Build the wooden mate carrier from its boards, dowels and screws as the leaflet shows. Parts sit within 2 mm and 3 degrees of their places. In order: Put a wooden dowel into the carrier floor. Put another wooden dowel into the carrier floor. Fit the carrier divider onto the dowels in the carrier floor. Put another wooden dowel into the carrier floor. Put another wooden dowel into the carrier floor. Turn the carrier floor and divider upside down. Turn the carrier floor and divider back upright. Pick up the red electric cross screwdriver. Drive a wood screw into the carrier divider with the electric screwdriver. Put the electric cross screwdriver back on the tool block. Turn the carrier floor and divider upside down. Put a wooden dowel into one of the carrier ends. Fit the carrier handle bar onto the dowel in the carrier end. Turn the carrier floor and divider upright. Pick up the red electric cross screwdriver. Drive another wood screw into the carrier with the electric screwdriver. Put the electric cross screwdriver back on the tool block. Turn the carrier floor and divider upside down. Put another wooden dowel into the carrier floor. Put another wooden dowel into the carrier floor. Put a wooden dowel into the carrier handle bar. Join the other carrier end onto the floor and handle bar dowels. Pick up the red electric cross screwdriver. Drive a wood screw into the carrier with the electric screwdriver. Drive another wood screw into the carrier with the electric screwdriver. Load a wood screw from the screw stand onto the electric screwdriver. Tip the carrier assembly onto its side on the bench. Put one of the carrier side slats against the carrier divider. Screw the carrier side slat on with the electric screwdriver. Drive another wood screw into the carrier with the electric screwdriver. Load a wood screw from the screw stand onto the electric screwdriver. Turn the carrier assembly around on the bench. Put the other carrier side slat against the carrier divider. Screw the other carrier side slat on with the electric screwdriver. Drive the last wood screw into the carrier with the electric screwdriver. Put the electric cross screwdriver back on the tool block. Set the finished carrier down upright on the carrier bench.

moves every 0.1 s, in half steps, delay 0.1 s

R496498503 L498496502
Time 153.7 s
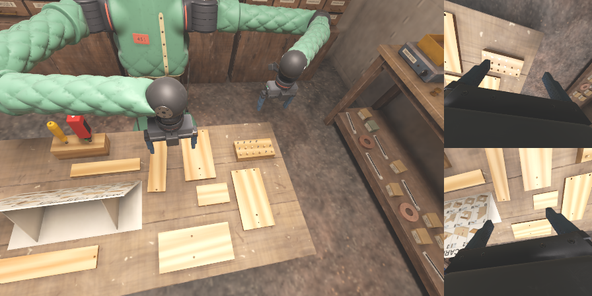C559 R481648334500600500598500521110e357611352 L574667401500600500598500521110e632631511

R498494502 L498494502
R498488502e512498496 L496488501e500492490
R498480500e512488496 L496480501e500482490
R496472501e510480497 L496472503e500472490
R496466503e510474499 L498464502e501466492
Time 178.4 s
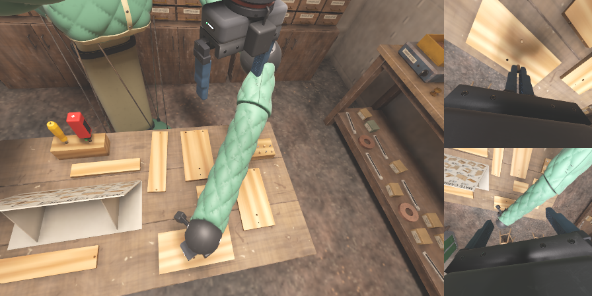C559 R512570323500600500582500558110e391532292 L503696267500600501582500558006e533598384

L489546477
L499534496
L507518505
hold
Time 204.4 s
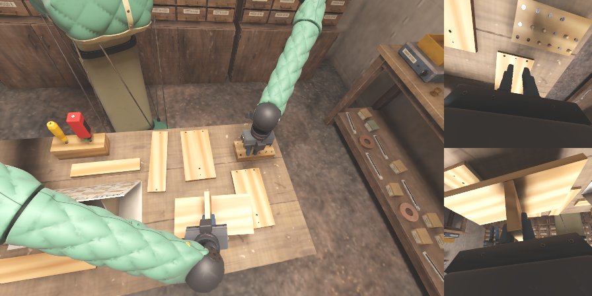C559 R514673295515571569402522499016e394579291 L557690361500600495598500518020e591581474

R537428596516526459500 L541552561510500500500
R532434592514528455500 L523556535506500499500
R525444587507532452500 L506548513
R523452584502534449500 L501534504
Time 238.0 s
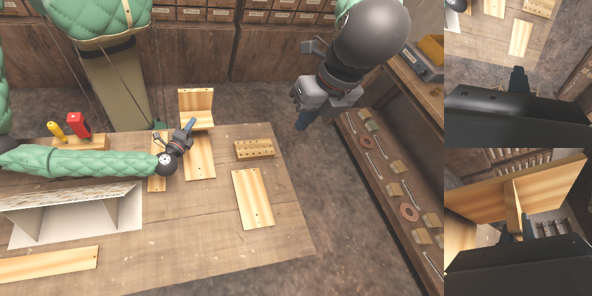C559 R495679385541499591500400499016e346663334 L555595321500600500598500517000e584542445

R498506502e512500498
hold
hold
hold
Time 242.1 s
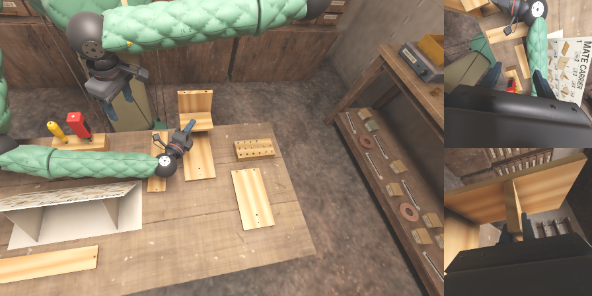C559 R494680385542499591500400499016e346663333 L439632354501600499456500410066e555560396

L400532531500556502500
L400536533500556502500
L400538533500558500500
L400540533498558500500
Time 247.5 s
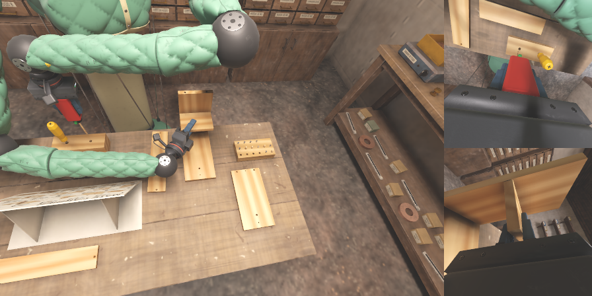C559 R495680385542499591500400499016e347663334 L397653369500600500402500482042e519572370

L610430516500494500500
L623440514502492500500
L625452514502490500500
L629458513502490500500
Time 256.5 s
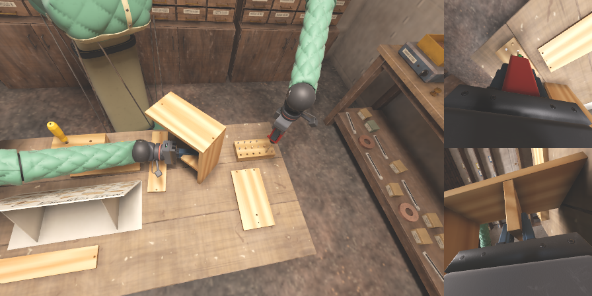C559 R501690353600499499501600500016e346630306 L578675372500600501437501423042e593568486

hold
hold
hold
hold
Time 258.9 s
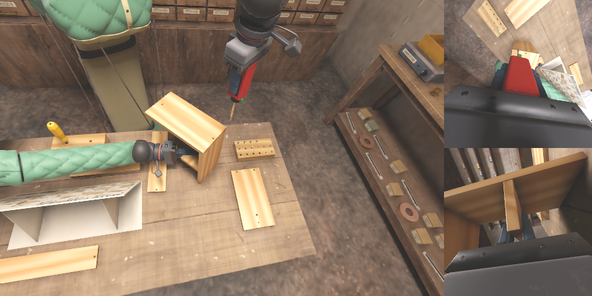C559 R501690353600499499501600501016e346630306 L518595350500600501437501423042e586531455

L460508490
L481526497
L494528501
L498516502
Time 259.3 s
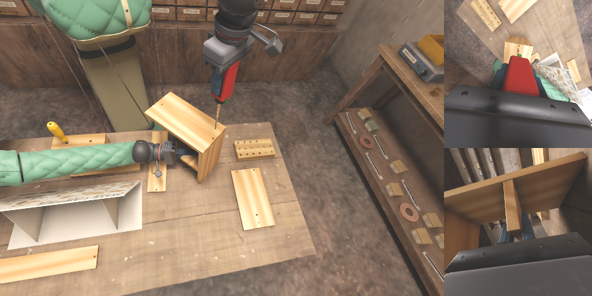C559 R501690353600499499501600501016e346630306 L512597348500600501437501423042e584533450

hold
L498496502
hold
hold
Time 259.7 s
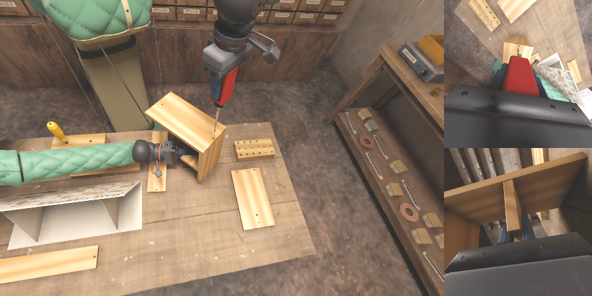C559 R501690353600499499501600501016e346630306 L512599348500600501437500423042e585534450

hold
L498496502
hold
hold
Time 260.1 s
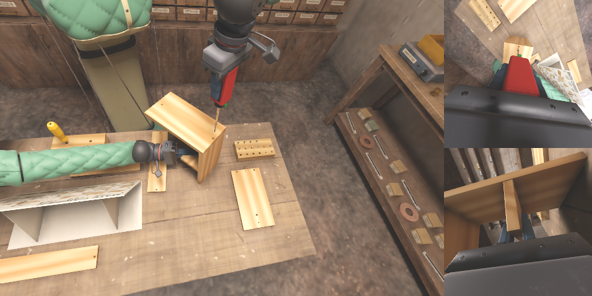C559 R501690353600499499501600501016e346630306 L512599348500600501437500423042e585534450

L498496502
hold
hold
L498508500
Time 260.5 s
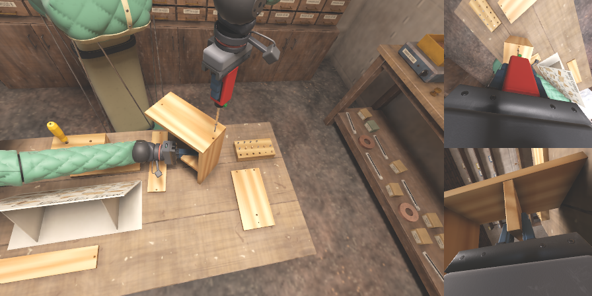C559 R501690353600499499501600501016e346630306 L512599348500600501437500423042e585534450

L498520500e498512488
L498526498e498514486
L496524499e498514486
L496524499
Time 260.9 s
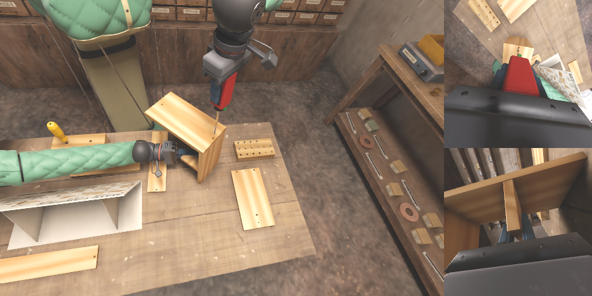C559 R501690353600499499501600501016e346630305 L512604347500600501437500423042e585535449

L498522500
L498512502
hold
hold
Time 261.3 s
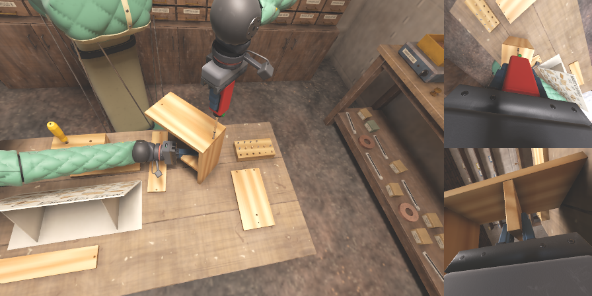C559 R501690353600499499501600501016e346630305 L512608347500600501437500423042e585537448

L498496502
hold
hold
L498504500
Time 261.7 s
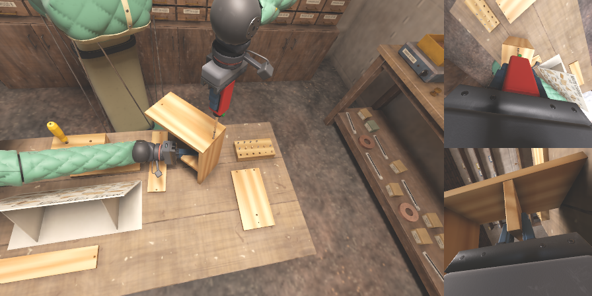C559 R501690353600499499501600501016e346630305 L512608347500600501437500423042e585537449

L498514502
L498520502
L498518502
L498512500
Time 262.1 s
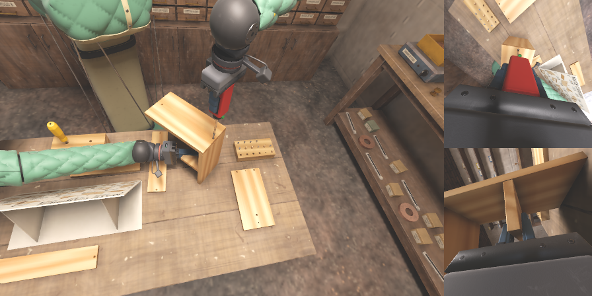C559 R501690353600499499501600501016e346630305 L512611347499600501437500423042e585539448

hold
L496510501
hold
L498512502
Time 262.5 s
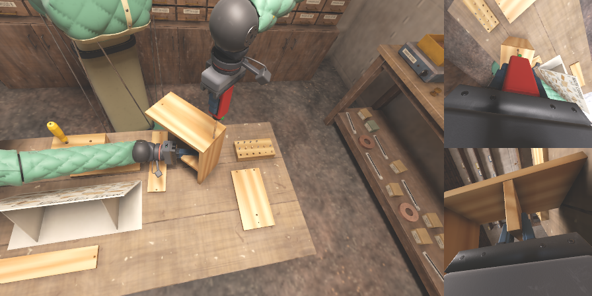C559 R501690353600500499500600500016e346630305 L511612347500600501437501422042e585540448

hold
L498512502
L498512502
hold
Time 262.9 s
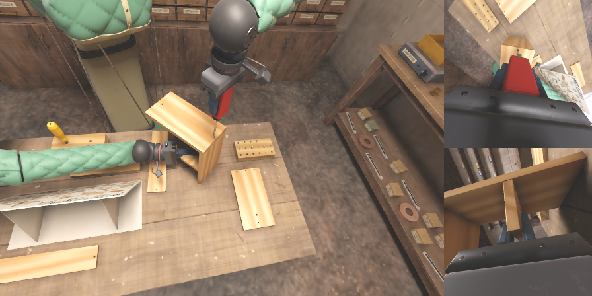C559 R501690353600500499500600501016e346630305 L512612347500600501437501422042e585540448

hold
hold
hold
hold
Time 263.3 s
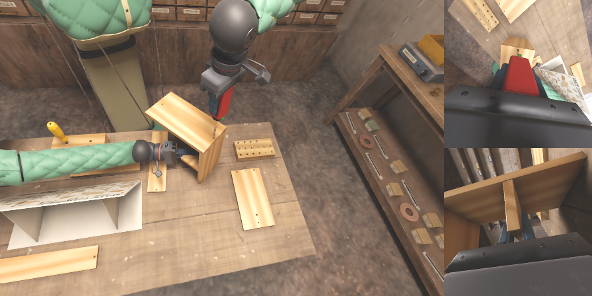C559 R501690353600500499500600501016e346630305 L512612347500600501437501422042e585540448

hold
L498514502
L498520502
L498524502
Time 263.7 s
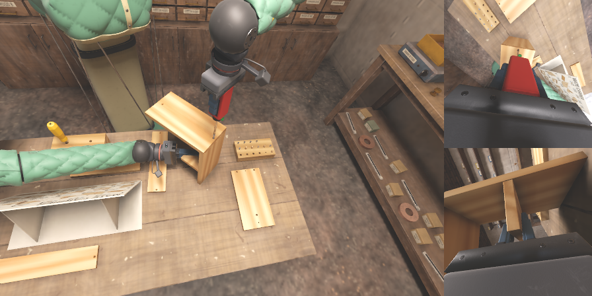C559 R501690353600500499500600501016e346630305 L512612347500600501437501422042e585540448

L498528500
L498530500e499516490
Le499512492
hold
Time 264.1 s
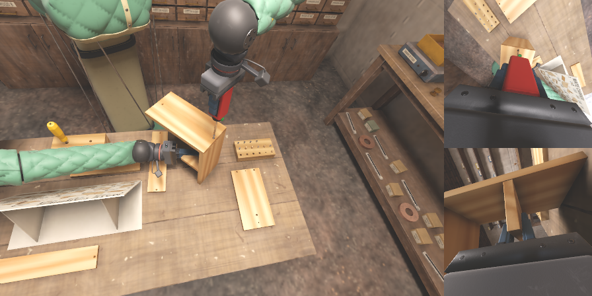C559 R501690353600500499500600501016e346630305 L512613347500600501437501422042e585539447

L498530502
hold
hold
hold
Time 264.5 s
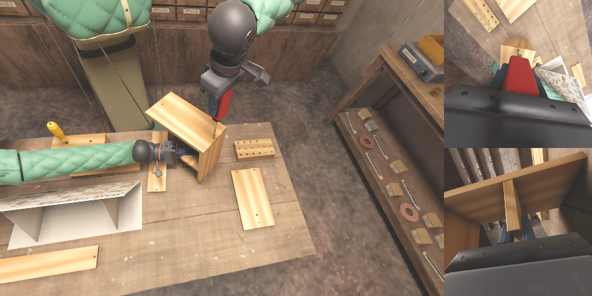C559 R501690353600500499500600501016e346630305 L512613347500600502437501422042e585539447

L498530502
hold
hold
hold
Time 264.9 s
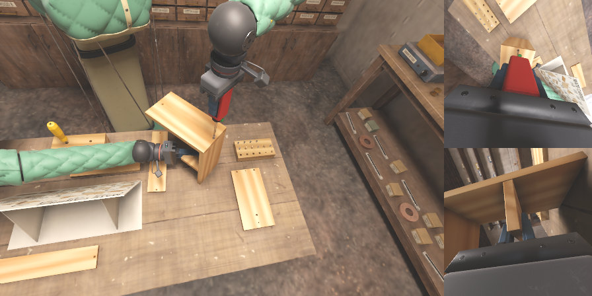C559 R501690353600500499500600501016e346630305 L512614347500600502437501422042e585540447

L498528502
L498528502
L498528502
L498528502
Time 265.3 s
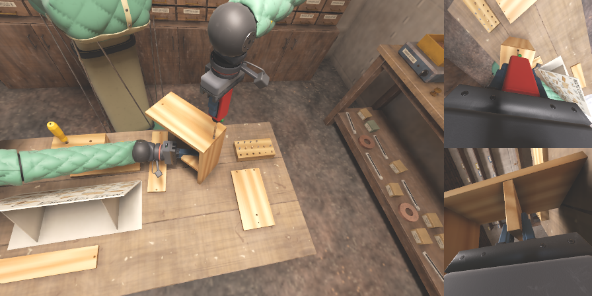C559 R501690353600500499500600501016e346630305 L512614347500600502437502422042e585540447

L498528502
L498528502
L498528502
L498528502
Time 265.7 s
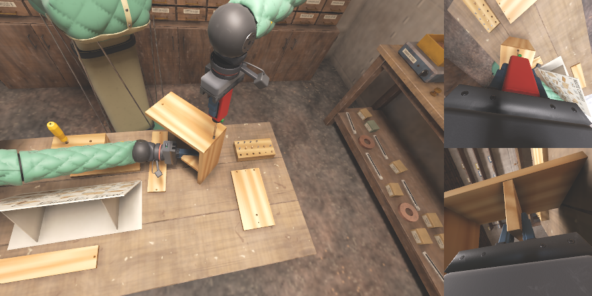C559 R501690353600500499500600501016e346630305 L512614347500600502437501422042e585540447

L498528502
L498528502
L499528504
L499528504
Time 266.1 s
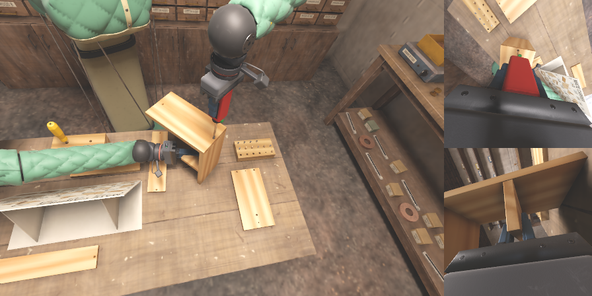C559 R501690353600500499500600501016e346630305 L512615347500600502437501422042e585540447

L498528502
L498528502
L496528503
L498528502
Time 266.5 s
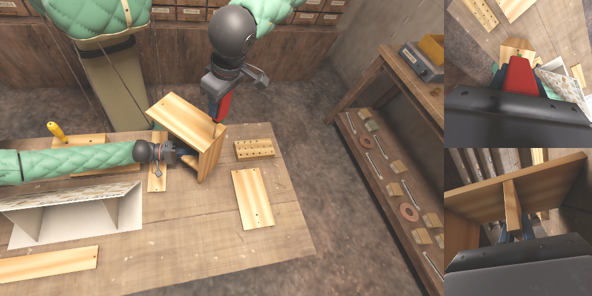C559 R501690353600500499500600501016e346630305 L512615347500600502438501422042e585540447

L498528502
L498530502498504502500
hold
hold
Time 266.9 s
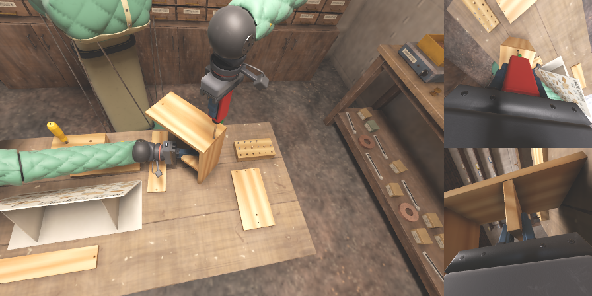C559 R501690353600500499500600501016e346630306 L512615347500600502437501422042e585541447

hold
L498530502
hold
hold
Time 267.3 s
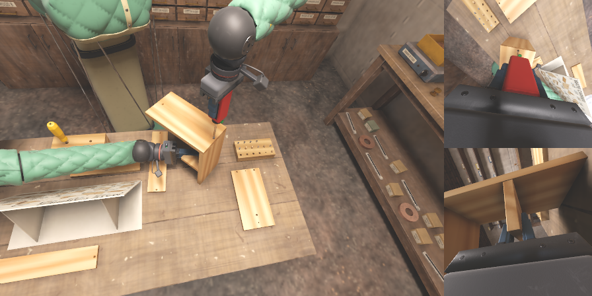C559 R501690353600500499500600501016e346630306 L512616347500600502437501422042e585541447

hold
L498530502
hold
hold
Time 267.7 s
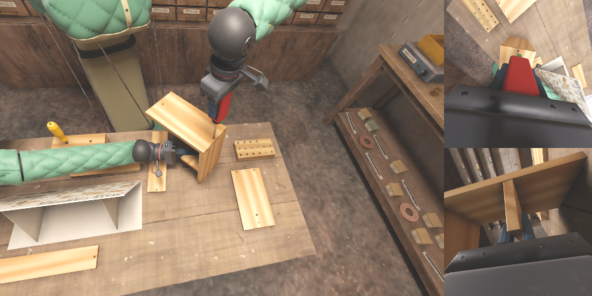C559 R501690353600500499500600501016e346630306 L512616347500600502437501422042e585541446

L498530502
hold
L498530502
hold
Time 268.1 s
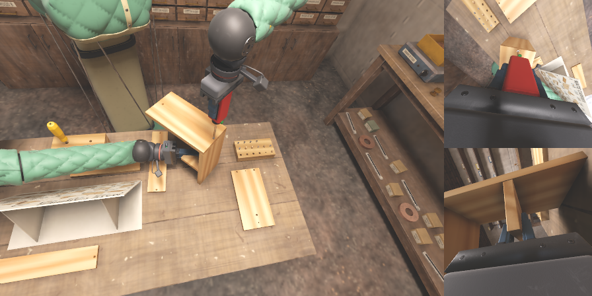C559 R501690353600500499500600501016e346630306 L512616347500600502437501422042e585541446

L498530502
hold
L498530502
hold
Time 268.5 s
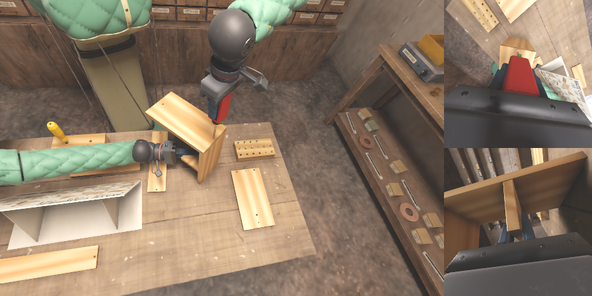C559 R501690353600500499500600501016e346630306 L512616347500600502438501422042e585541446

L498530502
hold
L498530502
L496530503
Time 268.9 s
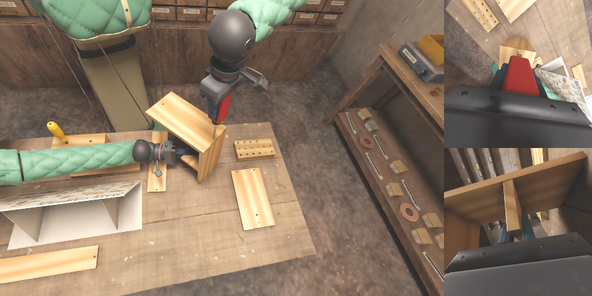C559 R501690353600500499500600501016e346630306 L512617347500600502438501422042e585542446

hold
L498530502
L498530502
hold
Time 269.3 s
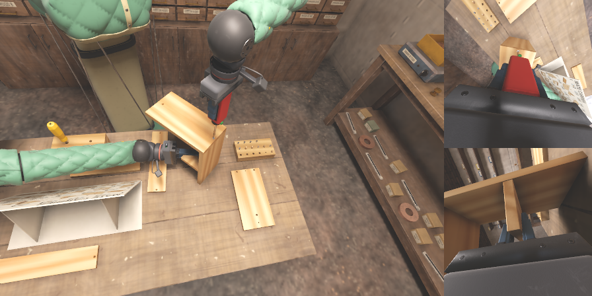C559 R501690353600500498500600501016e346630306 L512617347500600502438501422042e585542446

hold
hold
L498496502
L496464503
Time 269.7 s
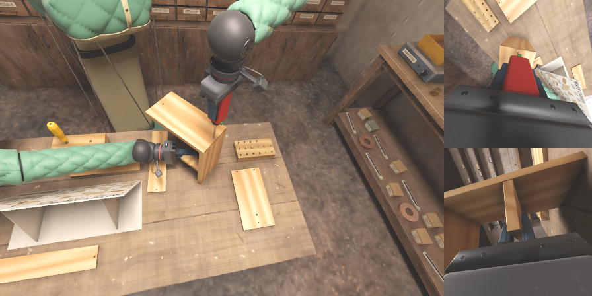C559 R501690353600500498500600501016e346630306 L512617347500600502438501421042e585542447

L486436504498504500500e496476499
L467426507498504500500e490466487
L431446512500512500500e482472464
L399472515500518500500e473484439
